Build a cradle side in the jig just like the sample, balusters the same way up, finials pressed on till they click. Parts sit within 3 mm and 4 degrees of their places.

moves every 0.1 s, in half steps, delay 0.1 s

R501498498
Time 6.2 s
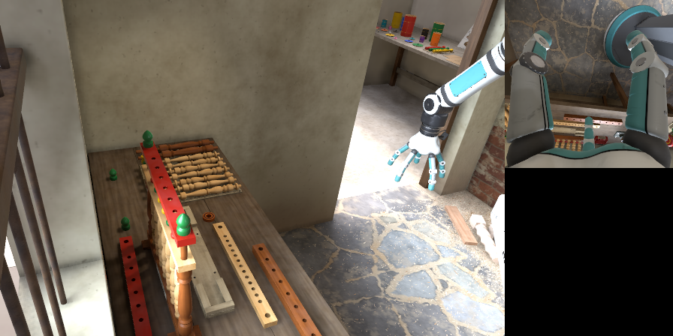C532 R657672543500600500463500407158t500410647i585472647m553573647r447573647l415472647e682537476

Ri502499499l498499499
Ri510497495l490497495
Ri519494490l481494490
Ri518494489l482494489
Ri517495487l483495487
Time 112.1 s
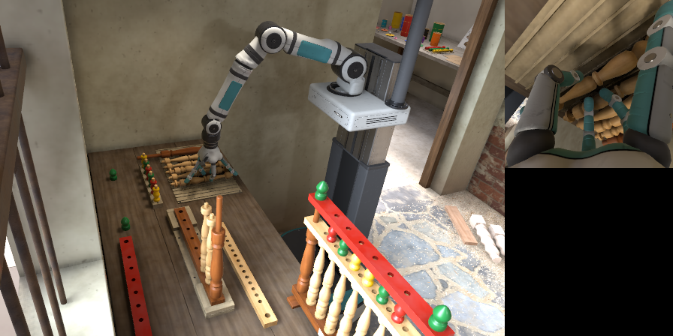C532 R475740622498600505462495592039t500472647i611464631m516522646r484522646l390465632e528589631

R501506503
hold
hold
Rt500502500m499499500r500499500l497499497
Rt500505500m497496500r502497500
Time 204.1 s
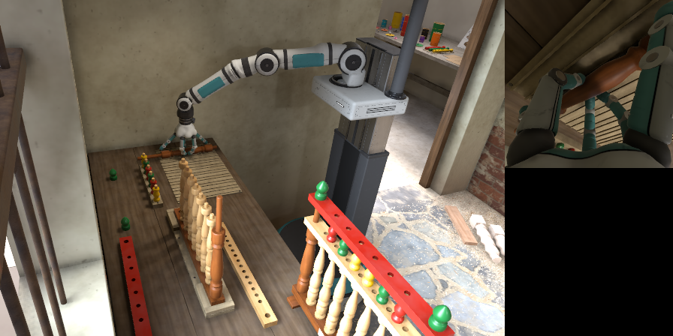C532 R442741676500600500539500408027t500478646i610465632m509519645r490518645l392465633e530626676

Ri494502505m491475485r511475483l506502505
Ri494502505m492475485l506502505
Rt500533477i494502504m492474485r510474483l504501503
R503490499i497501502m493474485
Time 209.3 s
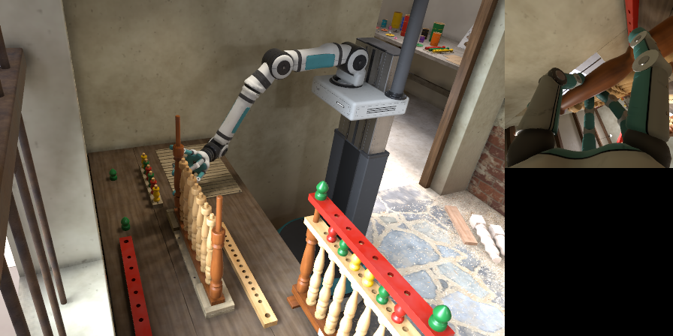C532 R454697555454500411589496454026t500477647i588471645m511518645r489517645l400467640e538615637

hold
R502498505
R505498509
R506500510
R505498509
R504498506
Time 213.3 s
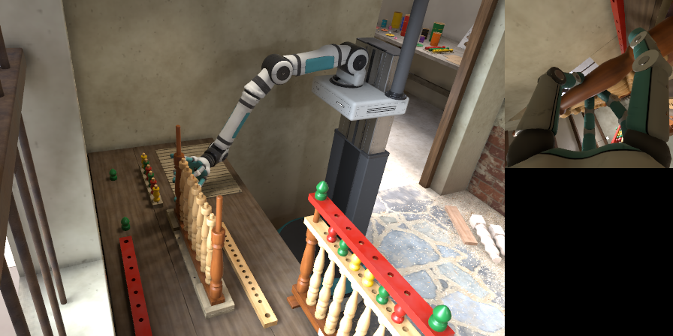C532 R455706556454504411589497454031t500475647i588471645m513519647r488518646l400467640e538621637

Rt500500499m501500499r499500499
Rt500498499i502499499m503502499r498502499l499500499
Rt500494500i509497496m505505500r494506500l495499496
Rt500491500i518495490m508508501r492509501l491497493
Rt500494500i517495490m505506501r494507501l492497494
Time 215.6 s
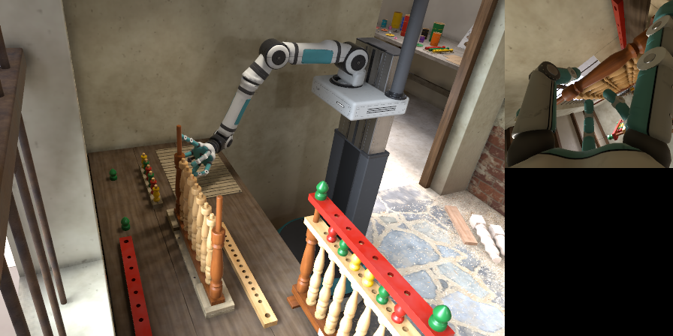C532 R457699577454504412588497453052t500466646i611464631m520528647r480528646l387463629e534607648

R469440583
R468442580
R470448570499498502500
R476456559
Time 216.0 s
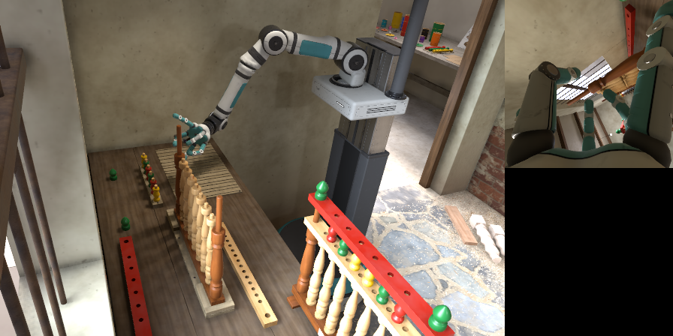C532 R450687594454504412588496453052t500466646i611464631m520528647r480528646l387463629e532597660

R484468541501500503500
R492480525
R497490512
R500496504
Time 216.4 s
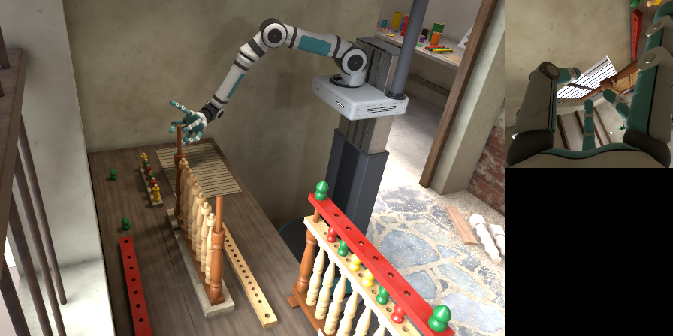C532 R446680604454504411589498454052t500466646i611464631m520528647r480528646l387463629e532593666

hold
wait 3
R503498499
hold
hold
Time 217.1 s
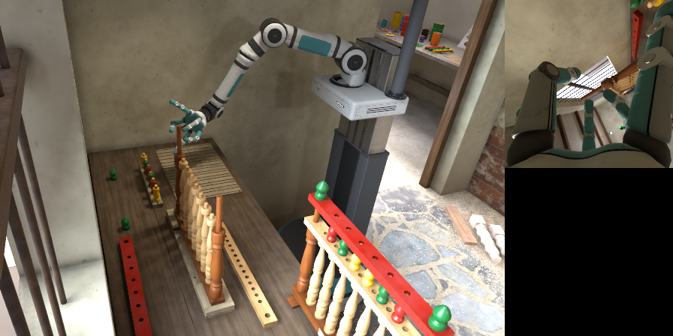C532 R446680604454504411589498454052t500466646i611464631m520528647r480528646l387463629e532593666

hold
B502501500
B507505500
B514510500
B522514500
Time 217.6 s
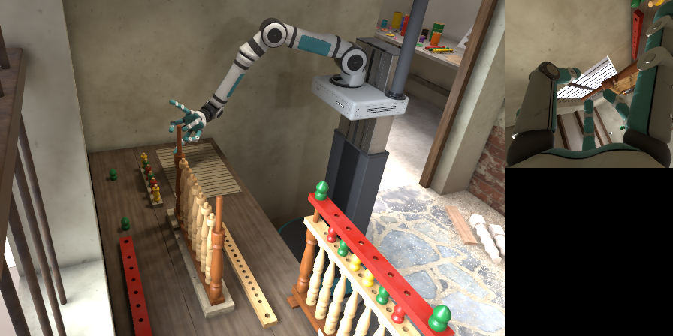C532 R446680604454504411589498454052t500466646i611464631m520528647r480528646l387463629e532593665

B529519500
B535523499
B540526499
B543528499
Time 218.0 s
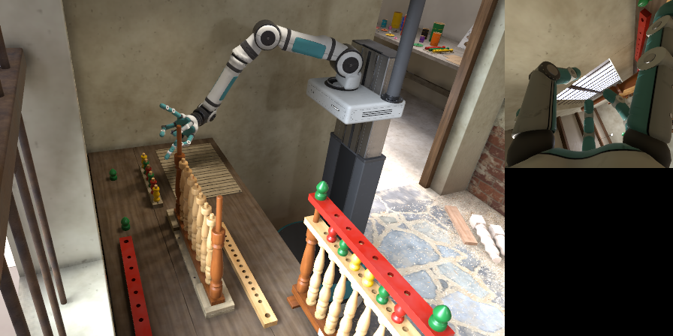C532 R437680592454504411589498454052t500466646i611464631m520528647r480528646l387463629e524593654

B545530500
B547531500
B547531500
B546530499
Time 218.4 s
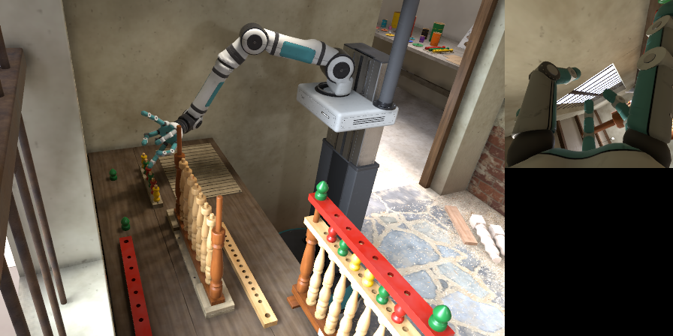C532 R424680573454504411589498454052t500466646i611464631m520528647r480528646l387463629e511593634

R504498502 B543528499
B539525499
B534522500
B528519500
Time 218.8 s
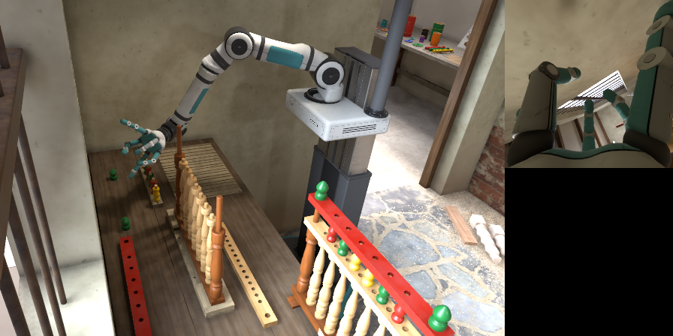C532 R411680554453504412588498453052t500466646i611464631m520528647r480528646l387463629e498593616

B522515500
B515510500
hold
hold
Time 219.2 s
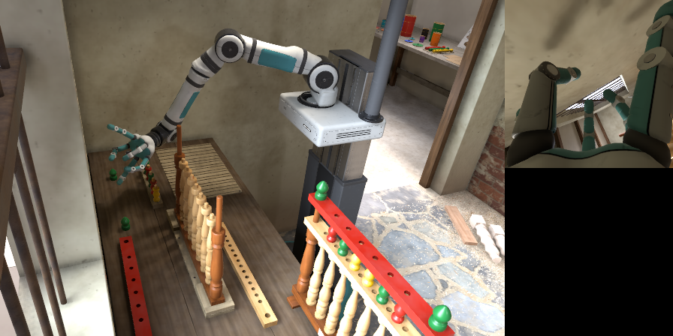C532 R405680544454504412588498453052t500466646i611464631m520528647r480528646l387463629e491593606

hold
hold
hold
hold
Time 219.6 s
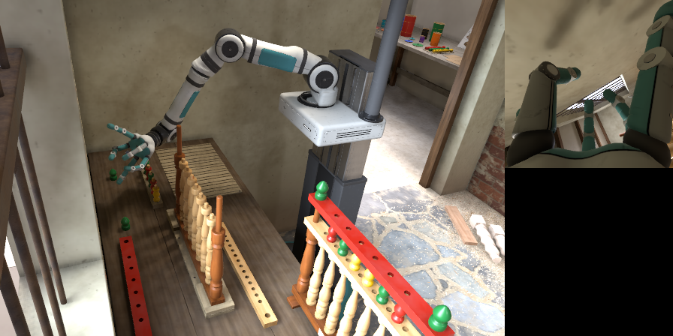C532 R405680545453504412588498453052t500466646i611464631m520528647r480528646l387463629e491593606

hold
hold
R505484503500502496500t500499500m501501500
R510468503501506489500t500496500m503504500r497503500
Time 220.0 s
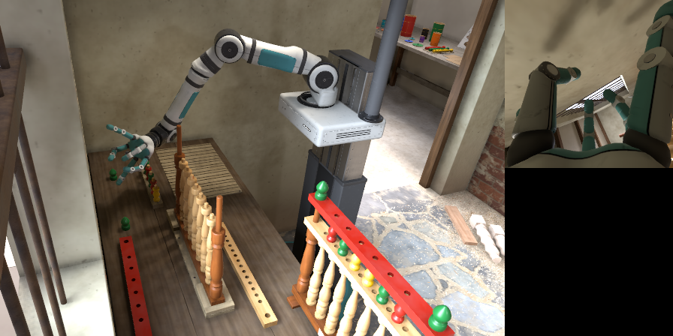C532 R405680544454504412588498453052t500466646i611464631m520528647r480528646l387463629e491593606

R517440502500510482500t500495500r497504500
R524418501501514476500
R531402500501518471500
R538396499497520470500
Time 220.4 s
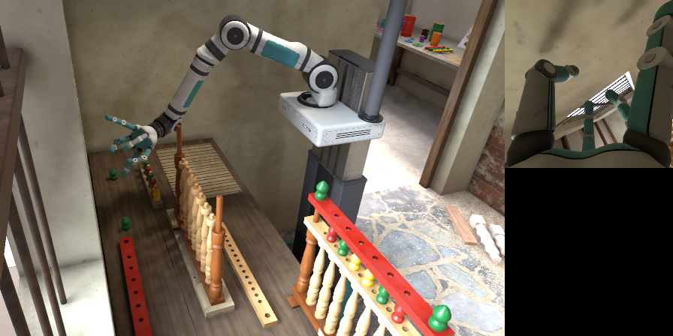C532 R407669545448510415584487447061t500461647i611464631m522531647r477531646l387463629e497578605

R544394497496522471500
R545398495494522471500
R551402491492520471500
R555408487492520471500
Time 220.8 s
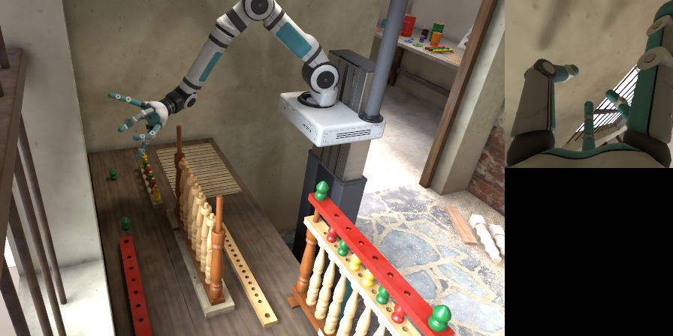C532 R416647544438521424569468435062t500461646i611464631m523532647r477532646l387463629e515553603

R561418481490520471500
R563428475487520472500
R567444472487518472500
R569460469488516470500
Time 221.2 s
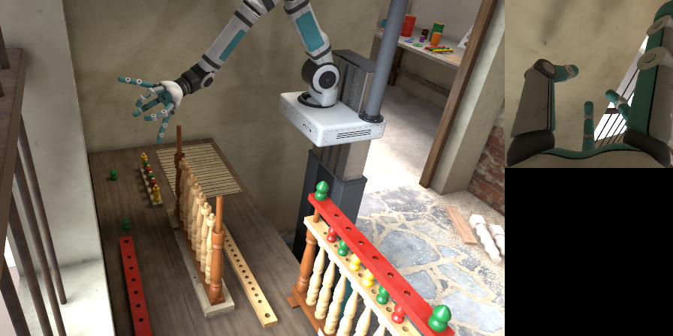C532 R428630540433529432549449430062t500461646i611464631m523532647r477532646l387463629e537537603

R571476463489514468500
R573490460489514468500
R576506459490512466500
R576520457492510465500
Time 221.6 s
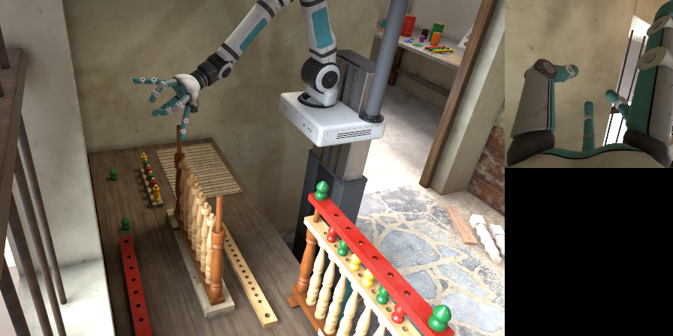C532 R444625532433539437527434430062t500461646i611464631m523532647r477532646l387463629e553531604

R575534456495510464500
R575542456497508465500
R576554459500508464500
R576562463501510465500
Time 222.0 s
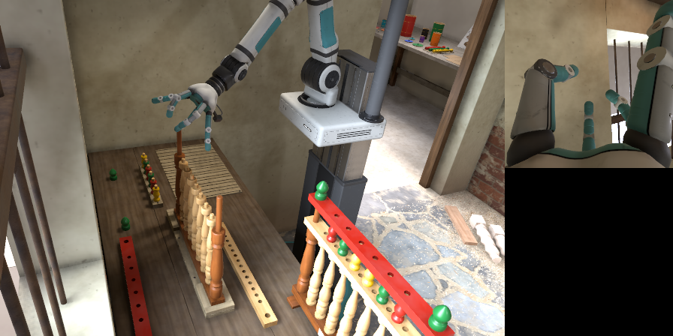C532 R460632522440553440503427432062t500461646i611464631m523532647r477532646l387463629e559530603

R572568466503510466500
R570570470506510465500
R569574473508510466500
R568578475511510468500
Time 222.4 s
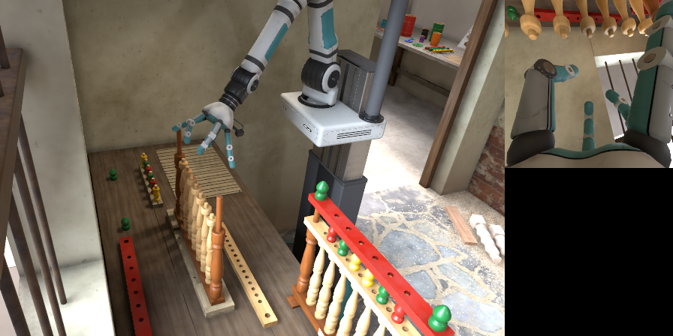C532 R476647514451569446478431431062t500461646i611464631m523532647r477532646l387463629e557531597

R566582479513512469500
R562584481513514469500
R560588482514516471500
R559590484516516472500
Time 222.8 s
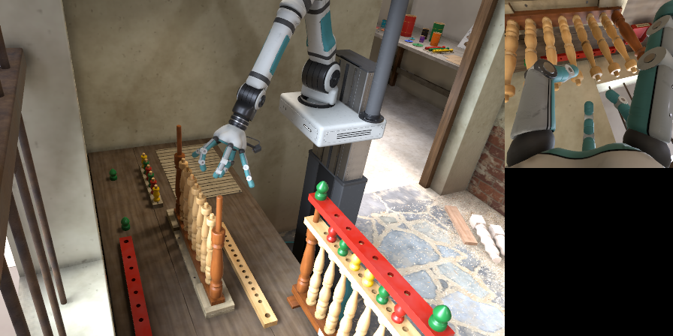C532 R489665509464583457456444429062t500461646i611464631m523532647r477532646l387463629e553535587

R555590487518518473500
R551590487519520476500
R545590486519522476500
R538590485518524477500
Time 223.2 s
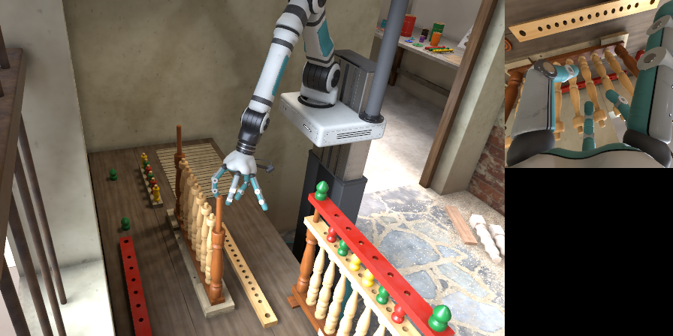C532 R501685506477593472437464431062t500461646i611464631m523532647r477532646l387463629e548544572

R533592483517524479500
R528592480516526481500
R521594475515528483500
R517592470514528485500
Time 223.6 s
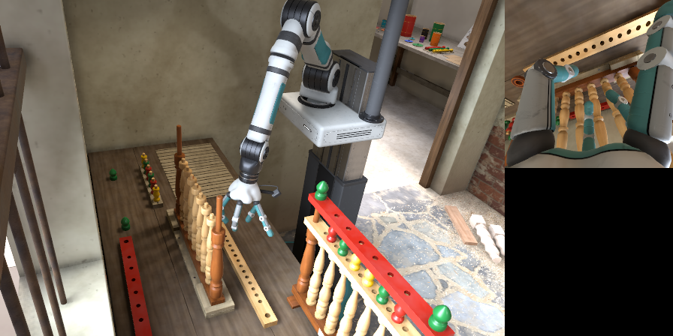C532 R509706502489599489421484441062t500461646i611464631m523532647r477532646l387463629e543558557

R508584470511528487500
R502570472509524491500
R501548480505516494500
R502528487502510496500
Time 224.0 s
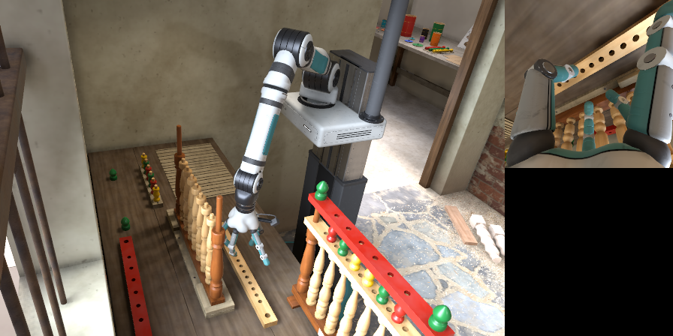C532 R511725495498600500409498458062t500461646i611464631m523532647r477532646l387463629e539577545

R500510496
hold
hold
hold
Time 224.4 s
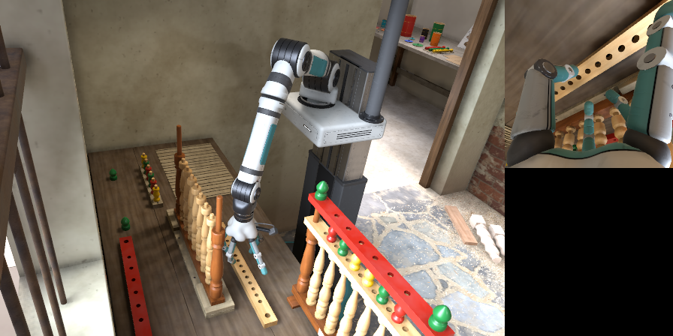C532 R511729493499600501408500462062t500461646i611464631m523532647r477532646l387463629e538581543

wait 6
R500498504
hold
hold
hold
R502510501
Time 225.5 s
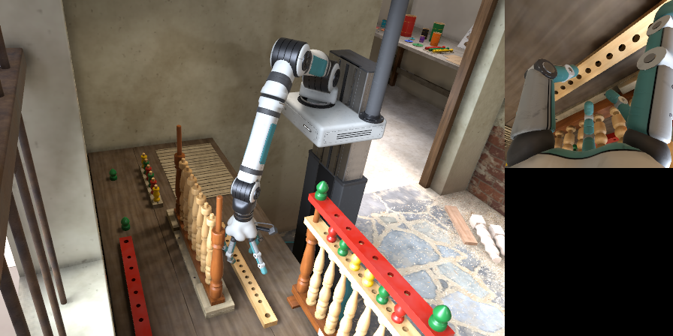C532 R510729493499600501408499462062t500461646i611464631m523532647r477532646l387463629e538581543

R504524502
R504540502498498499500
R505550503
R503550504
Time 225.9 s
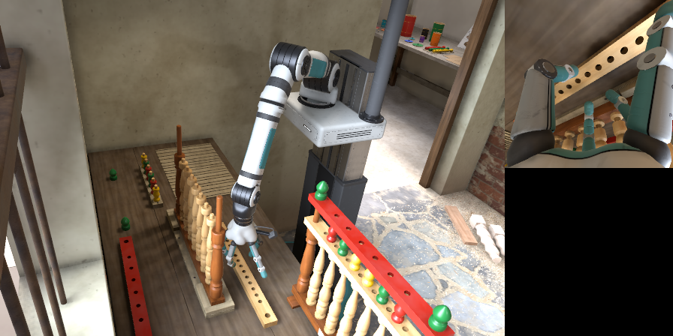C532 R511734493499600500408500461062t500461646i611464631m523532647r477532646l387463629e537585542

R503542504
R501530503
R501518503
R501506503
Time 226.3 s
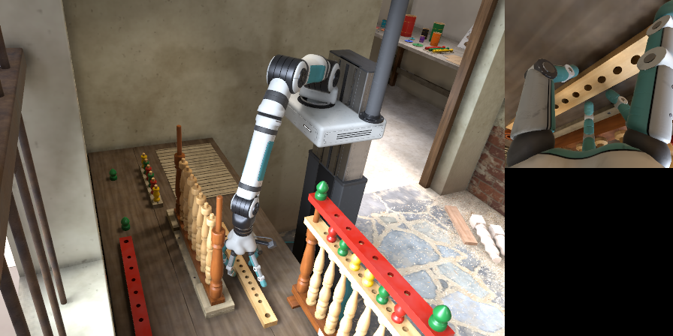C532 R511744493500600500408500461062t500461646i611464631m523532647r477532646l387463629e536593540

hold
R501498503
Rt500501500m499498500r501499500
Rt500505500m497495500r503496500
Rt500508500m495493500r505493500
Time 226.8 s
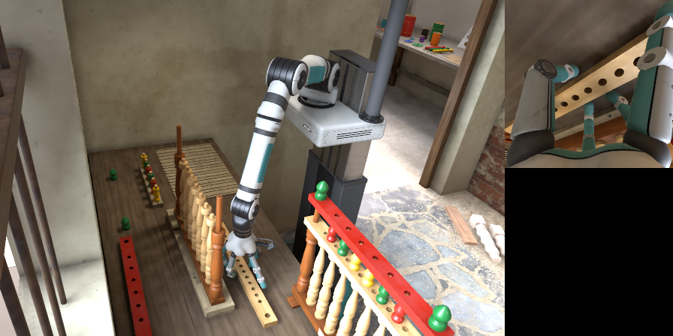C532 R511745493500600500408500461062t500461646i611464631m523531647r477532646l387463629e536594539

Rt500510500m494491500r506492500
Rt500511500m493491500r507491500
Rt500501500m496495500r504494500
Rt500507497i501500499m496494497r502496498l501500501
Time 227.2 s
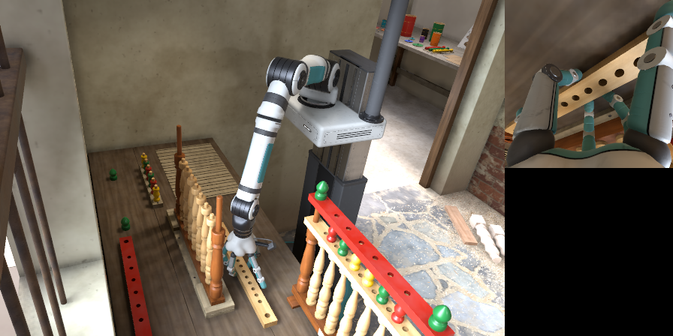C532 R511745493500600500408500461044t500470647i611464631m517524648r483524647l387463629e536594539

Rt500520489i499500501m490485490r508486491l504501504
Rt500532481i496501503m485477484r514478485l506502505
Rt500535478i494502505m485475483r515476484l506502505
Ri494502505m488474484r513476485l506502505
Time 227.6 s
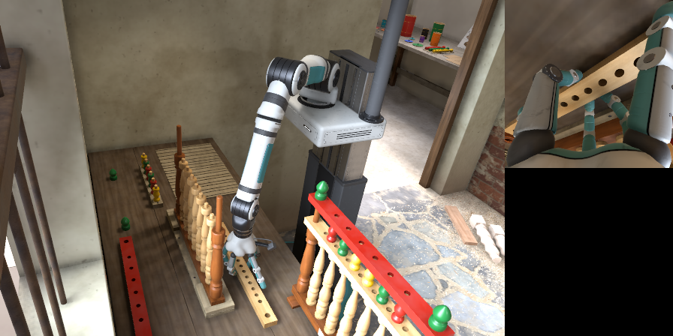C532 R511745493500600500408500461038t500471646i609464633m513522646r486522645l390464632e536594539

Ri494502505r511476485l506502505
Ri494502505m490473484l506502504
Ri496502503r509475485l506502504
Rm491473484r509475486l506502504
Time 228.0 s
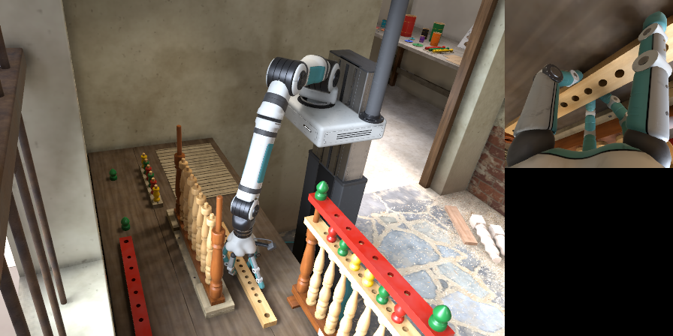C532 R511745493500600500408500461037t500471646i602467638m512522645r488522645l398467638e536594539

Rl506502504
R502488501i498501501m492472484r508475486l506503504
R502478501501500498500
R501460503t500534478i497501502m492472484r507474486l504502502
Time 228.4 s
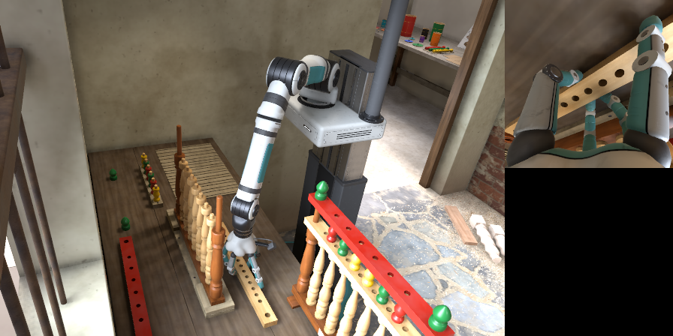C532 R511744493500600500408500461037t500471646i600467640m512522645r488522645l404468642e536594539

R499440506i496502503m493472484
R491416514500502500500
R484402523i498502501r506474486l504502502
R482394529501502498500
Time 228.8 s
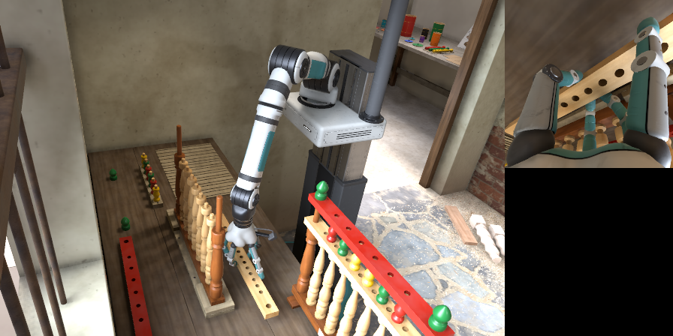C532 R511733494500600500408500461037t500471646i598467641m513522646r488522645l406468643e537584543

R482392529501502498500m494472485r505474487l504503502
R483392530500502500500i496502502m495471485
R484392528
R484392528500502500500i495503503m495471485r504473487
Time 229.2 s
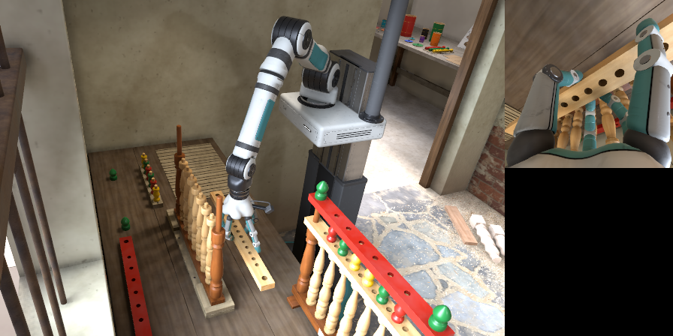C532 R507710500501600500407501463037t500471646i596467641m513522646r487522645l409469644e538566553

R485392526500502500500
R483392525499502502500i495503503m496471485r503473487
R481392524499500502500
R479392521499500502500
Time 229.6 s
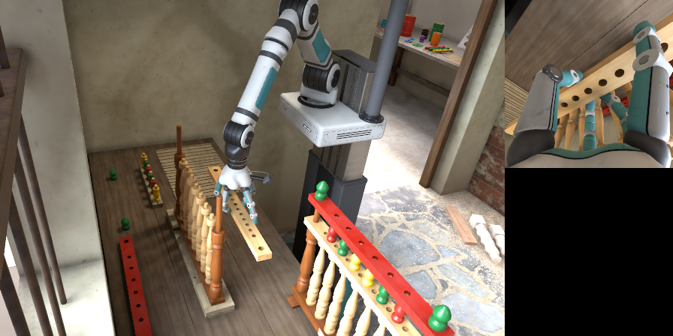C532 R503687505500600499407500464037t500471646i594468643m513522646r487522645l409469644e543551565

R475392519497500501500m497471485r502473487
R472394517
R466396515499498502500
R458398509m498471485r501473487
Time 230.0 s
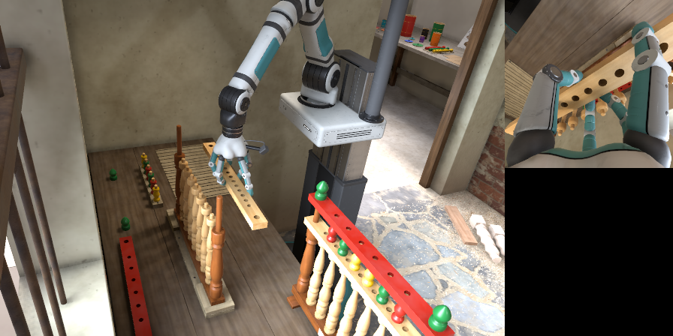C532 R498665509499600497407498464038t500471646i592468643m513522646r487522645l409469644e547541577

R451402505
R438412499502500496500m499471485r500473487
R427424494504498495500
R423450485504498495500m500470486r499473488
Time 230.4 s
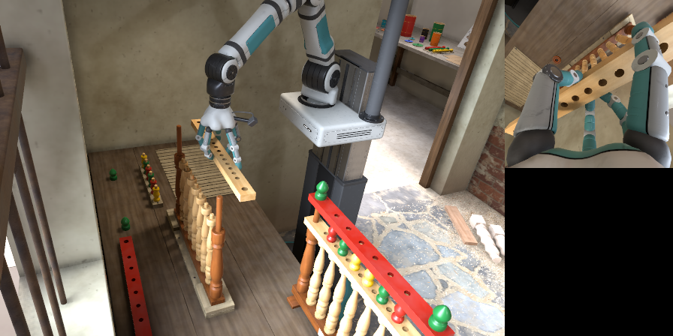C532 R487644510499600498407499463038t500471646i592468643m513522646r487522645l409468644e548539582

R431476482504498497500
R459500489
R487512498
R503508504500500500500m501470486r498473488
